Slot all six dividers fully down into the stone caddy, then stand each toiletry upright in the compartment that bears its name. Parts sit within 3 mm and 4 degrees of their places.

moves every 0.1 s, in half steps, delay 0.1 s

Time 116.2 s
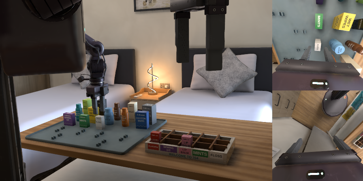C511 R526511368500600500479500598110e458426338 L456589595500600500549499587044e406468571

L501534498
L498530499
L498520499501498498477
L498512499
L497506498
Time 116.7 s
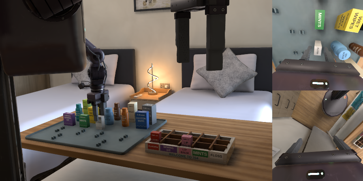C511 R526511368500600500479500598110e458426338 L456596595501600500547499588044e410470574

L498502496
L499500497
L501498498500502500496
hold
L498500499500500500500
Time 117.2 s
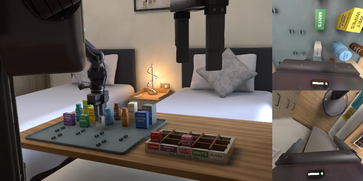C511 R526511368500600500479500598110e458426338 L456596595501600500548499588023e411470574

hold
hold
L497484498
L499466497
L511444490e472494485
L521430480e468494483
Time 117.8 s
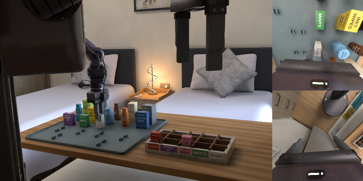C511 R526511368500600500479500598110e458426338 L456593594501600500548499588023e409469573

L536432463e485498491
L552446452e503500502
L566464442e521512512
L577478434500498500500
L579488431
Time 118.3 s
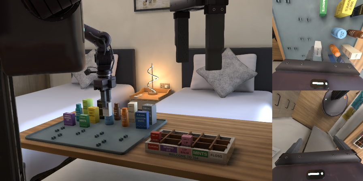C511 R526511367500600500479500598110e458426338 L470577582501600501547499588023e409470573

L577494430
L577494430
L578494428
L580496429
L580496429
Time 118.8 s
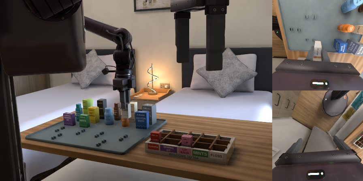C511 R526511368500600500479500598110e458426338 L492576563500600501547499588023e430476579

L579496431500498500500
L579494431
L577494430e605516489
L577494430e605510481
L579496431e603510473
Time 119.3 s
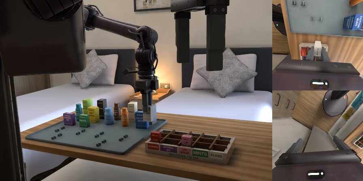C511 R526511368500600500479500598110e457426338 L515575544500600501546499589023e458481578

L577496430498498499500e602510463
L577496430e598496458
L579496431e599492448
L579494431e597484440
L578494433e589488434
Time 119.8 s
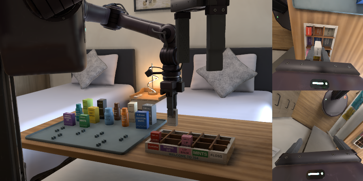C511 R526511367500600500479500598110e457426338 L538574524500600500545500589023e485480565

L578494433
L576494432
L576498432500498500500e572498412
L573504437e567488405
L560518450
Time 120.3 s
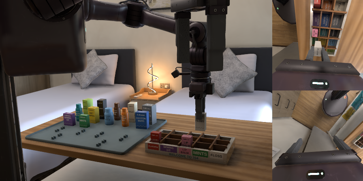C511 R526511367500600500479500598110e457426338 L560574505499600500544500590023e505479543

L542534465499500497500
L520538482
L506530494
L497518501
hold
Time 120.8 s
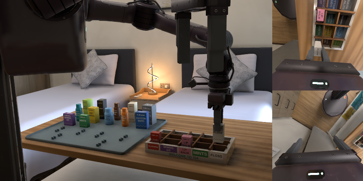C511 R526511367500600500479500598110e457426337 L568582498500600500544500590023e510484533

hold
hold
hold
hold
L495498504
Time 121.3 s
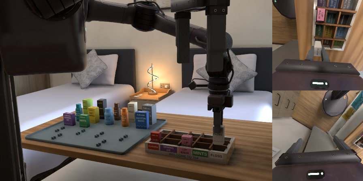C511 R526511367500600500479500598110e457426337 L568582498501600500544499590023e510484533

L496500507
hold
L496498502
hold
hold
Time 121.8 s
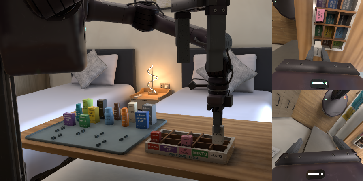C511 R526511367500600500479500598110e457426337 L568582499500600500544500590023e509484534

L497508501
L499518502
L499532502
L499540502
L497538501
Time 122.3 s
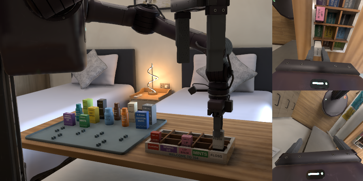C511 R526511367500600500479500598110e457426337 L569589499500600500544500590023e510488531

L497528501
L496518502
L496512502500500500510
L496506502500500500507
L496504500
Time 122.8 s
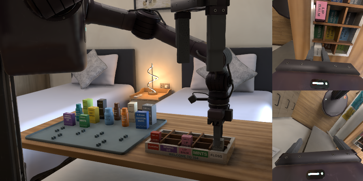C511 R526511367500600500479500598110e457426337 L568594499500600500544500590023e510491529

L497502501
hold
hold
hold
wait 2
L496484502
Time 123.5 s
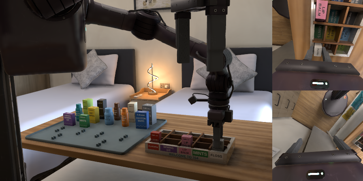C511 R526511367500600500479500598110e457426337 L569595499500600500544500590030e510491529

L496470502
L496460502
L492460505500500500514
L475470518e494476529
L456482534
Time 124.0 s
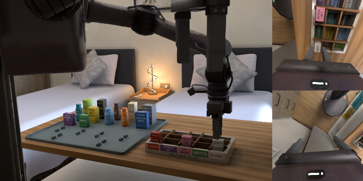C511 R526511367500600500479500598110e457426337 L567587499500600501544499590030e509487532

L434492551
L420498564
L415500568
L416500566
L416500566
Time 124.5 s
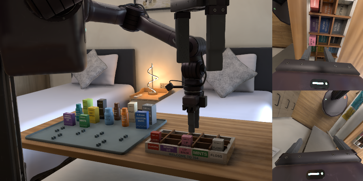C511 R526511367500600500479500598110e457426338 L548585515501600500544499590044e497483553

L416500566e430486563
L416500566e426486556
L416498566e423488550
L416500566
L416500566
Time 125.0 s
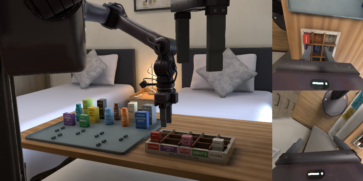C511 R526511367500600500479500598110e457426337 L526585533501600500544499590044e476480571

L416500566
L417500564
L417500564500498500500
L414500565
L414498565
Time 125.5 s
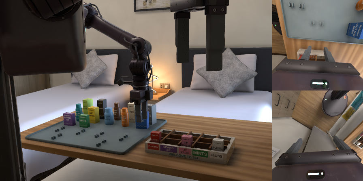C511 R526511367500600500479500598110e457426338 L503585551501600500544500590044e448478580

L416498566
L418500567
L417500564
L417498564e411494474
L417498564e418494469
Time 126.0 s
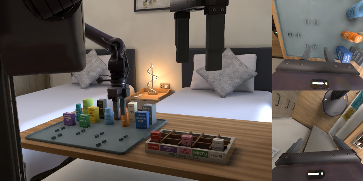C511 R526511368500600500479500598110e458426338 L477585572501600500544500590044e415475576

L417500564e430494469
L418500563e439492470
L417500564
L419498565
L417498564
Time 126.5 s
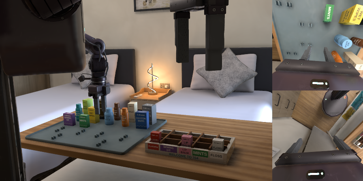C511 R526511368500600500479500598110e458426338 L454586590501600500544500590044e398472567

L419500561
L430500554e479494485
L443502545e487502490
L458508531
L473510518
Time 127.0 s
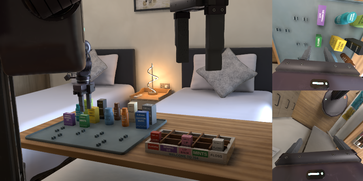C511 R526511368500600500479500598110e458426338 L437587604500600500544500590044e394471564

L488504509
hold
hold
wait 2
L500500496
L501500494
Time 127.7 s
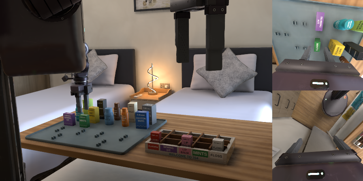C511 R526511368500600500479500598110e458426338 L435588605500600500544500590044e394471564

hold
L499498497500498500500
hold
hold
L499506497
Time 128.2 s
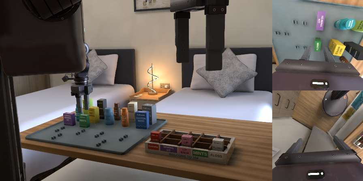C511 R526511368500600500479500598110e458426338 L436588605500600500543500590044e394471564

L498516496
L498528499
L498534499
L498528499
L498518499500498500477
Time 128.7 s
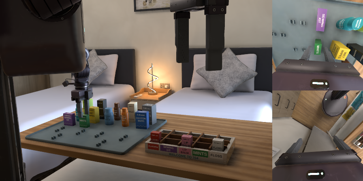C511 R526511368500600500479500598110e458426338 L436595605500600500543500590044e398473567

L498512499
L499506497
L498502496
hold
hold
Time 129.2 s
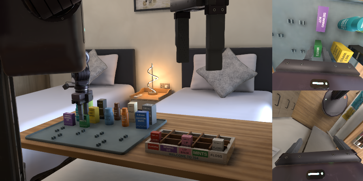C511 R526511368500600500479500598110e458426338 L436597605500600500542500591024e399473568

hold
hold
L499498497500500500497
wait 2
L498498499
L498490499
L498474499
L505454491
L515434483e470488477
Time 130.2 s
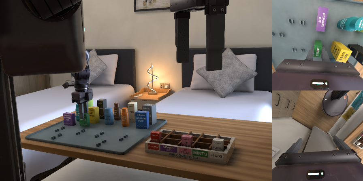C511 R526511368500600500479500598110e458426338 L436593605500600500542500591023e397472566

L530428469
L547438456
L564456445500502500500
L576472436
L582486430e527516521
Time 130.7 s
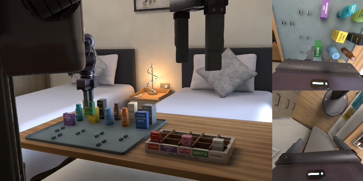C511 R526511367500600500479500598110e458426338 L449578594500600500543500590023e394470564

L583492429500500500500
L585494430
L583496429
L581496427
L581494427
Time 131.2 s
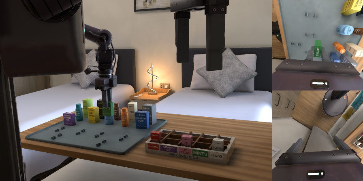C511 R526511368500600500479500598110e458426338 L472576574500600500543500590023e409474573

L583494429
L583496429498502499500
L582496430
L582496430e615506515
L582494430e619502504
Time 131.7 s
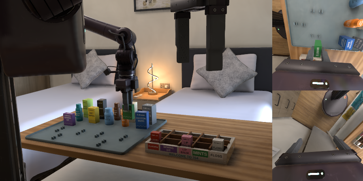C511 R526511368500600500479500598110e458426338 L496575555500600500544500590023e436477580

L582494430
L581496427
L581494427
L582494430500502500500
L582494430
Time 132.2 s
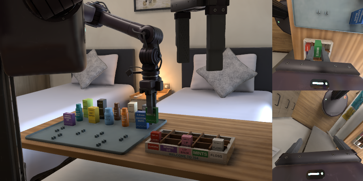C511 R526511367500600500479500598110e457426338 L519574535500600500544500590023e467478575

L582496430e600504451
L582496430e595500443
L582494430
L581494432
L573498437
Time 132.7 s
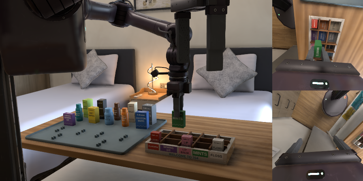C511 R526511367500600500479500598110e457426337 L540574518500600500544500590023e488479563

L563506447
L544514461501502498500
L524522479
L509520494
hold
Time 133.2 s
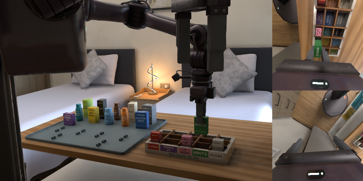C511 R526511367500600500479500598110e457426337 L556577504500600501545500589023e502483547

L499500502
L497498501
hold
L497504501
L497516501500498500500
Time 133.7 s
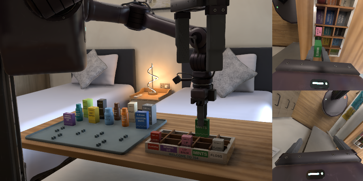C511 R526511367500600500479500598110e457426337 L556578504500600501545499589023e502483547

L497534501
L499552502
L499558502e506526483
L498550503e505520484
L497536501e503518488
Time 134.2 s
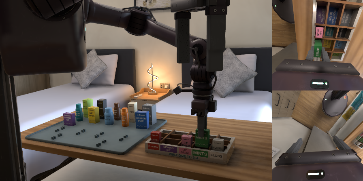C511 R526511367500600500479500598110e457426338 L556590504500600501544499590023e503489544

L496522502e503512490
L497512501500500500507
L497506501
L496504502
hold
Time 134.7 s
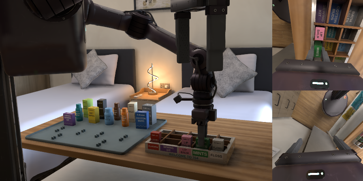C511 R526511367500600500479500598110e457426338 L556595504500600501544499590023e504491542

hold
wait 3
L497498501
hold
L495498504
hold
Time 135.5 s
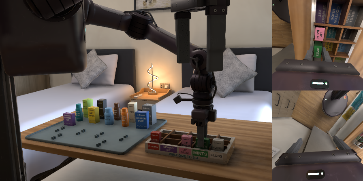C511 R526511367500600500479500598110e457426338 L556595504500600501544499590030e503491543

hold
hold
L499484502
L499468502
L496460502
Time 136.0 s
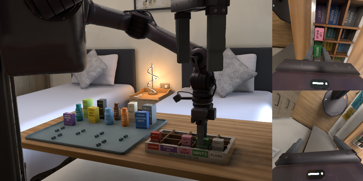C511 R526511367500600500479500598110e457426338 L556592505500600501544499590030e503489544

L490462505498500499514
L470472522
L449484542
L429492555
L416498566e438486568
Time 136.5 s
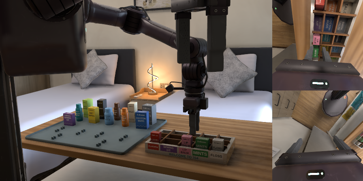C511 R526511367500600500479500598110e457426338 L546586512500600500544500590043e495486556

L409500569
L410500567
L410500567
L412500568
L413500567
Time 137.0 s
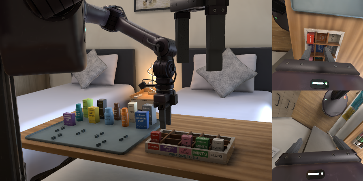C511 R526511367500600500479500598110e457426338 L524586529501600500544500590044e476483571

L412500568
L410500567
L410498567
L413498567
L413500567
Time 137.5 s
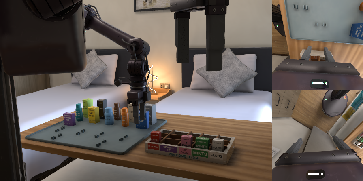C511 R526511367500600500479500598110e457426338 L500586548500600500544500590044e447480580

L413500567
L413498567
L411498566e401482475
L411500566e407486472
L413500567e419486468
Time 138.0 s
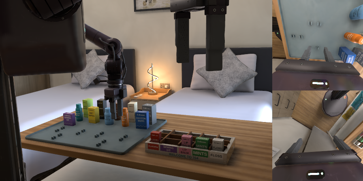C511 R526511368500600500479500598110e458426338 L474586569500600500544500590044e413474575

L413500567e429486467
L411500566
L414498565
L413498567
L413498567
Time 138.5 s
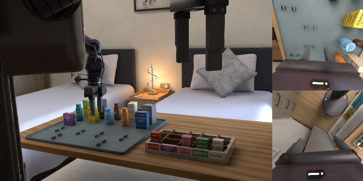C511 R526511368500600500479500598110e458426338 L450586588500600500545500590044e397469566

L413498567e475488480
L413498567e478492482
L412500564e487492487
L415500563e494492494
L425498558e500498500
